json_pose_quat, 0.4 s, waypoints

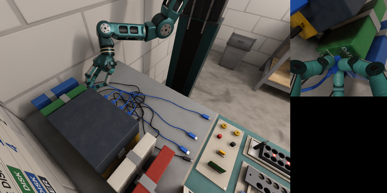R 567 -200 99, 74 -13 -66, 17 -91 37, 10, tips 0 -16 152, 7 4 149, -15 9 153. Base. Camera 779 236 542, -53 -36 -77, -59 81 3
{"arm": {"position": [0.567, -0.200, 0.099], "rotation": [0.140, 0.899, 0.156, 0.386], "gripper": 0.010, "thumb": [0.000, -0.016, 0.152], "index": [0.007, 0.004, 0.149], "middle": [-0.015, 0.009, 0.153]}, "base": [0.000, 0.000, 0.000]}

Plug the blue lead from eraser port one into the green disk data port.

{"arm": {"position": [0.572, -0.201, 0.099], "gripper": 0.000, "thumb": [0.000, -0.010, 0.149], "index": [0.006, 0.003, 0.148], "middle": [-0.007, 0.002, 0.148]}}
